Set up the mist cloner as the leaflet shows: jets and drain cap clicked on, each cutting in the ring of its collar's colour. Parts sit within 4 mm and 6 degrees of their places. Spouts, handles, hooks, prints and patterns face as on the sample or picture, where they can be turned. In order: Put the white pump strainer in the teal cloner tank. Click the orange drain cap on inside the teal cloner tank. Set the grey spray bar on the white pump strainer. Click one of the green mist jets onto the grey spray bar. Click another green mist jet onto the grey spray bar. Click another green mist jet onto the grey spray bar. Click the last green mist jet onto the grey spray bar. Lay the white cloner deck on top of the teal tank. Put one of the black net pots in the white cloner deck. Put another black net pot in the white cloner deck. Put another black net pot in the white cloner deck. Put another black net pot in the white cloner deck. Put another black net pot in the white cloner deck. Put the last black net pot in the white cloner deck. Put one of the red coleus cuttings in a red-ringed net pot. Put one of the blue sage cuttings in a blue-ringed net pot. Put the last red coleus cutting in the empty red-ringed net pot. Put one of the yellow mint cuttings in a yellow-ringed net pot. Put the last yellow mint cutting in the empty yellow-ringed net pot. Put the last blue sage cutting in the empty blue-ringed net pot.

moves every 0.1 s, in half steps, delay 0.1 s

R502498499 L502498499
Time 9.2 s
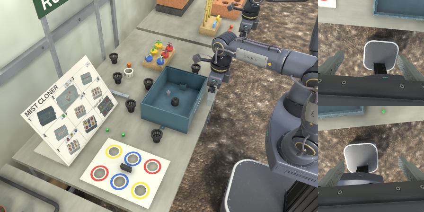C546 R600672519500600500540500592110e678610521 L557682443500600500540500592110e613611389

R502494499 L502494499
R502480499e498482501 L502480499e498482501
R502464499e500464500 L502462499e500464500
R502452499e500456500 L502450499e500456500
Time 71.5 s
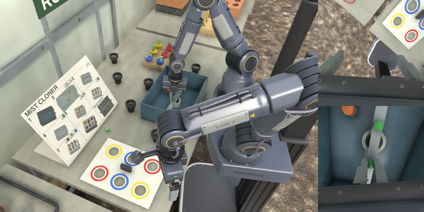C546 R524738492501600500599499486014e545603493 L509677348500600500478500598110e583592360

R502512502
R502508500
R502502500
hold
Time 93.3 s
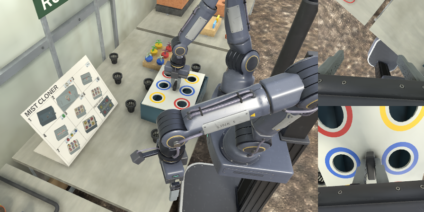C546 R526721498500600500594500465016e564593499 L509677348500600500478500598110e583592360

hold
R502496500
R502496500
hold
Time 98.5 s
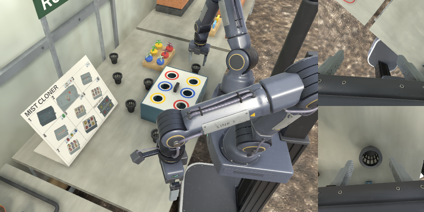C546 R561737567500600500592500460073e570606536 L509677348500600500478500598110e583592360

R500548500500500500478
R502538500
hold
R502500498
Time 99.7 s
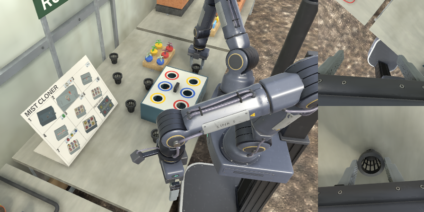C546 R561744567500600500592500460053e567612542 L509677348500600500478500598110e583592360

R500424496
R490400487
R479400474
R463412458
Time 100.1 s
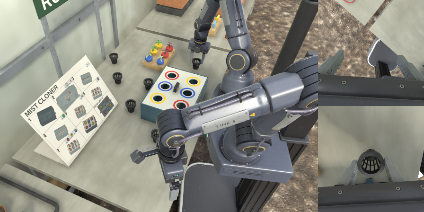C546 R560731566500600500592500460053e572603532 L509677348500600500478500598110e583592360

R447428444
R435446431
R431462426
R426468422
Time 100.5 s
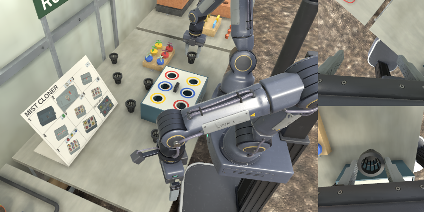C546 R549715554500600500592500460053e581594520 L509677348500600500478500598110e583592360

R424472423
R424478423
R426488422e470502486
R442514439
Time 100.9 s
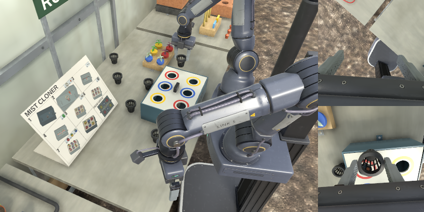C546 R533709538500600500592500460053e580593515 L509677348500600500478500598110e583592360

R463536460
R481528480
R497510494
R504500500
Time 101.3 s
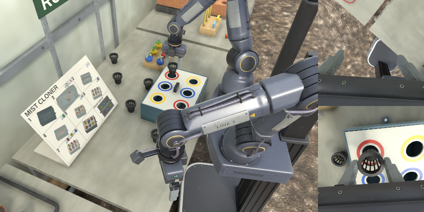C546 R523713528501600500592499460053e570594513 L509677348500600500478500598110e583592360

hold
R502504502
R500520502
R500538502
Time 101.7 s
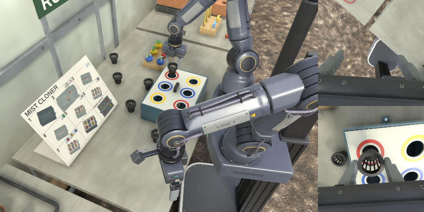C546 R523714528500600500592500460053e570595513 L509677348500600500478500598110e583592360

R502546500
R502546500
R502538500
R502528500500500502514
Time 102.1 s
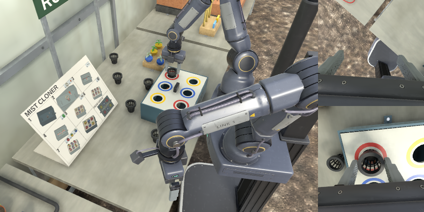C546 R523724528500600500592500460053e561598514 L509677348500600500478500598110e583592360

R502514500
hold
hold
hold
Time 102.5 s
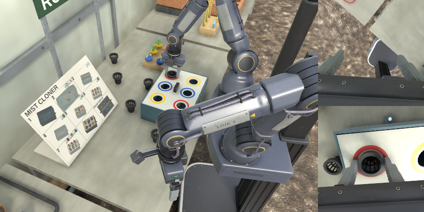C546 R523727528500600500592500460054e558600514 L509677348500600500478500598110e583592360

hold
hold
hold
R502464498
R499430488500500500506
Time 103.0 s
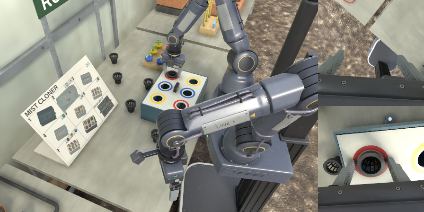C546 R523727528500600500592500460067e558600514 L509677348500600500478500598110e583592360

R493426457
R485446425
R479474408
R477494398
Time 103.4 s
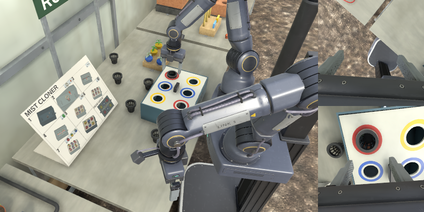C546 R520713517499600500592501460073e569594509 L510677348500600500478500598110e583592360

R479504394
R479506394
R477508392
R477508394
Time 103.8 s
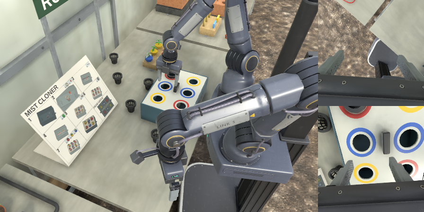C546 R515714495500600501592500460073e564594499 L509677348500600500478500598110e583592360

R477508396
R477508394
R477508396e471516443
R479510396
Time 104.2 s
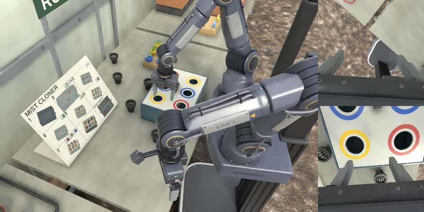C546 R510716475500600501592500460073e558596485 L509677348500600500478500598110e583592360

R479514398
R478522402
R481544414
R485564429
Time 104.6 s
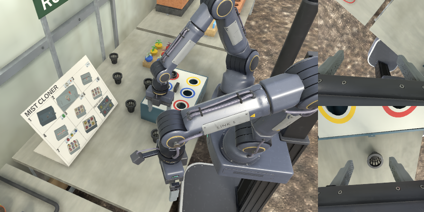C546 R505721450500600501592500460073e552601471 L509677348500600500478500598110e583592360

R491576457
R496570482
R500544498
R502512502
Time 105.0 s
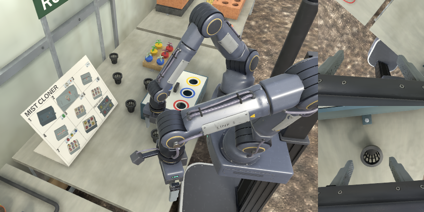C546 R503736442500600501592500460073e543611460 L509677348500600500478500598110e583592360

hold
R502498502500498500500
hold
R502502502
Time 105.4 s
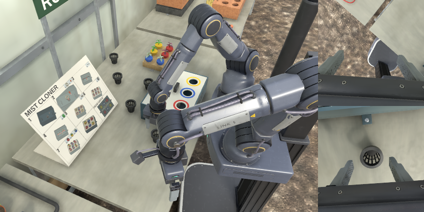C546 R503737442500600500592500461073e542612460 L509677348500600500478500598110e583592360

R504514500
R506528499
R504532502
R502530502500500500478
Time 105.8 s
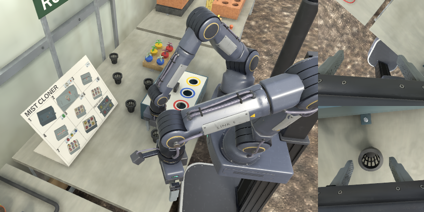C546 R503741441500600500592500461073e540614458 L509677348500600500478500598110e583592360

R500518502
hold
hold
hold
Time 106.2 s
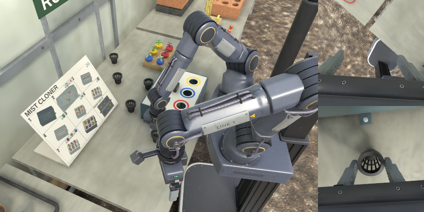C546 R503744441500600501592500461055e538617457 L509677348500600500478500598110e583592360

hold
R502464502498500500496
R502428502
R504406503500500500500e546444533
R505400509
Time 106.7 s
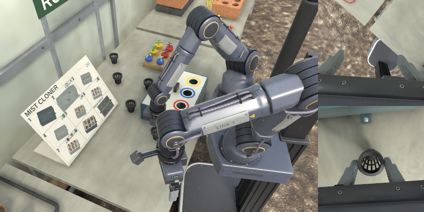C546 R503739441500600500592500461054e542612460 L509677348500600500478500598110e583592360

R505402528
R510412547
R512432569
R515450589
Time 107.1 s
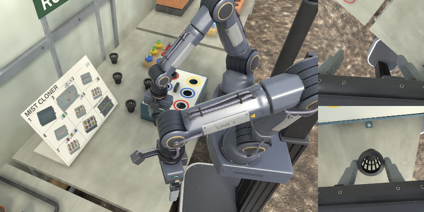C546 R504716447500600500592500461054e553600470 L509677348500600500478500598110e583592360

R516472599
R519484603
R519490603
R519490604
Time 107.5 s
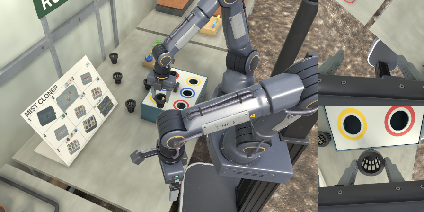C546 R507709467500600500592500461054e560594484 L509677348500600500478500598110e583592360

R519490604
R519492603
R519498603
R516508599
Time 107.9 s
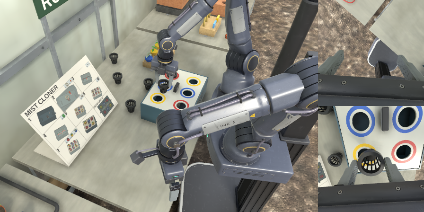C546 R511707487500600500592500461054e566592496 L509677348500600500478500598110e583592360

R513528577
R510542549
R507532521
R503512508
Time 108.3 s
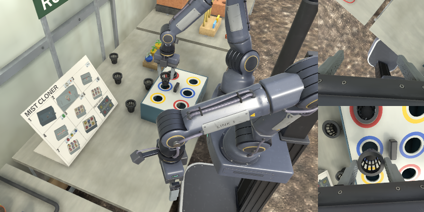C546 R513711505500600500592500461054e564594502 L509677348500600500478500598110e583592360

hold
hold
R500520500
R500540498
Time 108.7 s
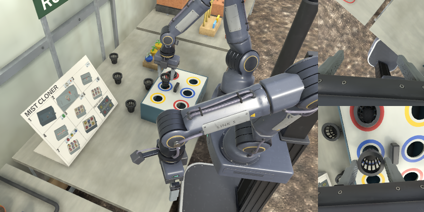C546 R514714507500600500592500461054e563594503 L509677348500600500478500598110e583592360

R502550500
R502544500
R502538500
R502528500500500500513
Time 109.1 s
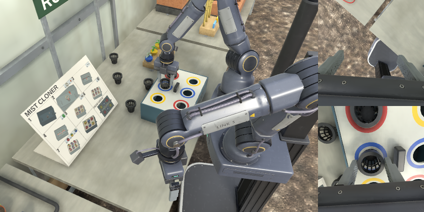C546 R513724506500600500592500461054e554598502 L509677348500600500478500598110e583592360

R504514500
hold
hold
hold
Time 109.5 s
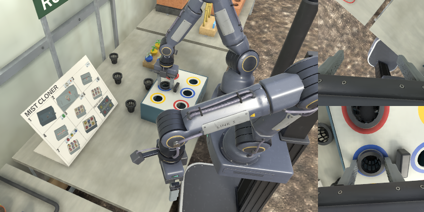C546 R514727506500600500592500461056e551600501 L509677348500600500478500598110e583592360

hold
hold
hold
R497468504500496502500
R490438513500490502506e550476516
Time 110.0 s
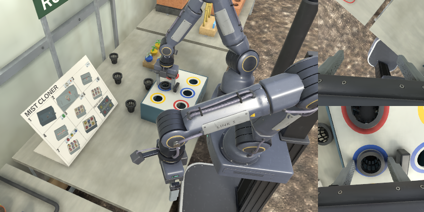C546 R514727506501600500592499461067e551600501 L509677348500600500478500598110e583592360

R472434536500482500500
R453452560500476500500
R442472572500476500500
R439486574500476500500
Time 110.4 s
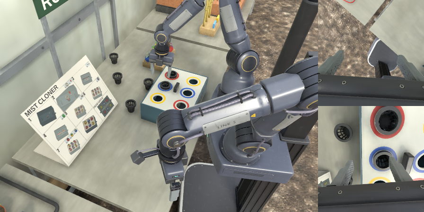C546 R506715516500600500597500475073e558597506 L509677348500600500478500598110e583592360

R442510570500472500500
R445536565500468500500
R463564547500470500500
R479582529502474502500
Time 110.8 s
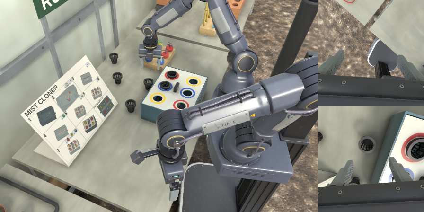C546 R494718529500600500600500493073e549605513 L509677348500600500478500598110e583592360

R492582513502478502500
R498570502500482502500
R502540500
hold
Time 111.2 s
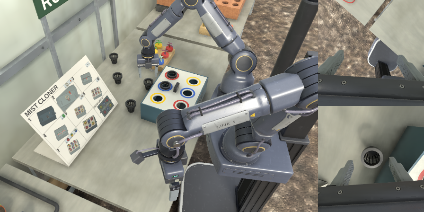C546 R491736532500600500599500511073e539615518 L509677348500600500478500598110e583592360

hold
R502498500500500500500
R502502500
R504514498
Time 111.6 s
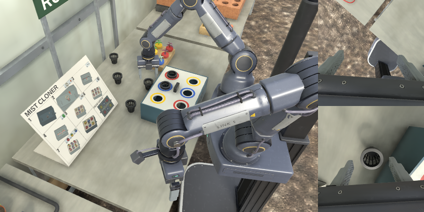C546 R491736532500600500599500512073e538616518 L509677348500600500478500598110e583592360

R505528495
R503534496
R502530498500500500478
R502518500
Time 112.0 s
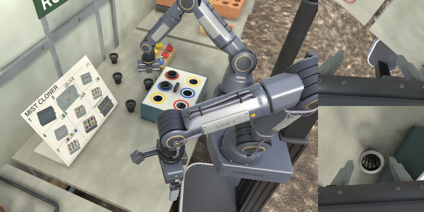C546 R492741532500600500599500512073e535619518 L509677348500600500478500598110e583592360

hold
hold
hold
hold
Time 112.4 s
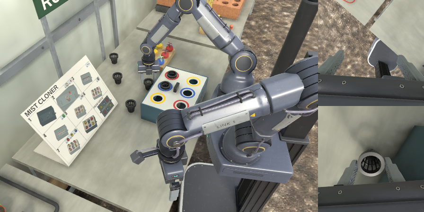C546 R492744532500600500599500512054e534620519 L509677348500600500478500598110e583592360

R502462500
R502422500500500500496
R503396496
R506394487
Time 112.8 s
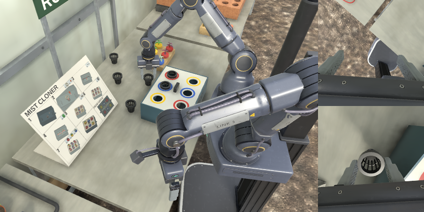C546 R492733532500600500599500512054e538615517 L509677348500600500478500598110e583592360

R510398469
R516408446
R523434423
R527456406e541468473
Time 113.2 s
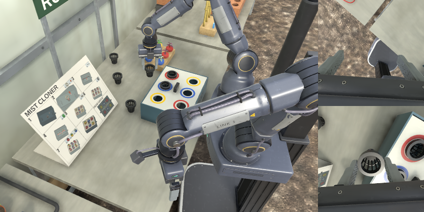C546 R494713523500600500599500512053e551603512 L509677348500600500478500598110e583592360

R530472398
R529482394
R531492391
R530502396
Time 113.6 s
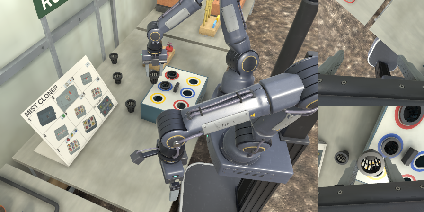C546 R500707500500600500599500512053e558597505 L509677348500600500478500598110e583592360

R525524420
R516542446
R509532475
hold
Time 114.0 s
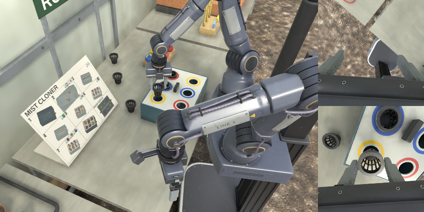C546 R504713485500600501599499512053e556597498 L509677348500600500478500598110e583592360

hold
hold
R500522502
R500542502
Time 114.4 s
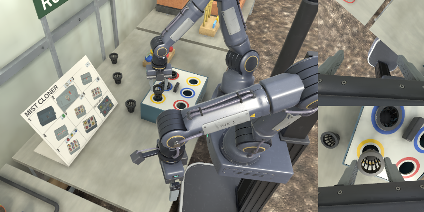C546 R504714485500600500599500512053e556597497 L509677348500600500478500598110e583592360

R500550502
R502544502
R502536502
R502528502500500502513
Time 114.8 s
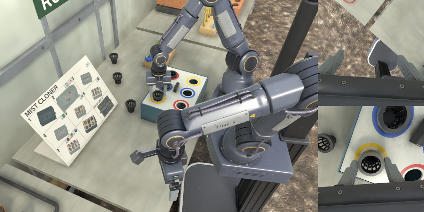C546 R504724485500600500599500512053e549601495 L509677348500600500478500598110e583592360

R502516500
hold
hold
hold
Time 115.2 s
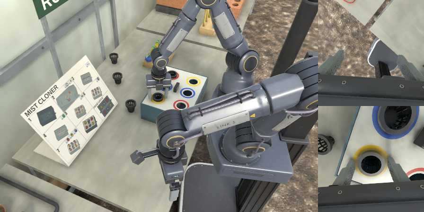C546 R504727485500600500599500512066e546603494 L509677348500600500478500598110e583592360

hold
R500466502500498500500
R492438503502494500507
R466434506504490502500
R439452510506486501500
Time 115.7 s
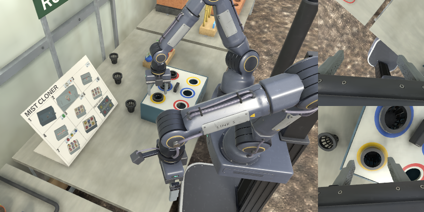C546 R503719485500600501599500515066e550600495 L509677348500600500478500598110e583592360

R417478512506484501500
R407502515506486501500
R409524515506488501500
R417538512506488503500
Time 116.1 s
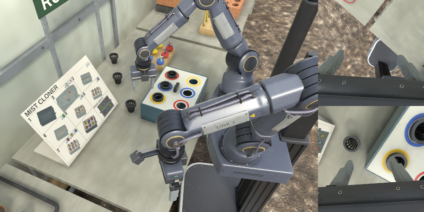C546 R484716488499600506597500525073e544604494 L509677348500600500478500598110e583592360

R433556510506486503500
R449570508504486503500
R470572506504488503500
R488564503504492501500
